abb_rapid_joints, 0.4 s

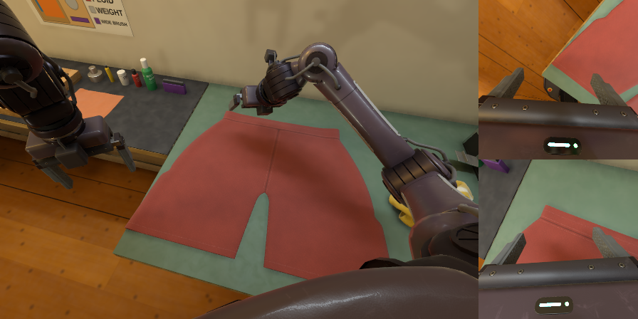R joints 41 42 -24 96 -73 -46 110, 636 -250 113, 63 8 -77, -9 -98 -18, 110. L joints 125 33 -117 105 -76 26 158, 473 145 178, 0 0 -100, 0 -100 0, 110. Torso joints 665. Base. Head -20 52. Camera 127 -26 569, 57 -21 -79, -34 -94 0
T_ROB_R: MoveAbsJ [40.5,41.7,-24.3,96.2,-73.0,-45.8,109.7], vmax, fine, tool0;
T_ROB_R: g_MoveTo 110.0;
T_ROB_L: MoveAbsJ [125.0,32.7,-116.9,104.6,-76.2,26.1,158.2], vmax, fine, tool0;
T_ROB_L: g_MoveTo 110.0;
Set_torso [664.9];
Set_base [0.0,0.0,0.0];
Set_head [-20.1,52.0];

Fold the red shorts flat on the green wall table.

T_ROB_R: MoveAbsJ [41.8,40.4,-25.2,95.8,-73.4,-46.7,109.5], vmax, fine, tool0;
Set_base [0.1,0.0,0.0];
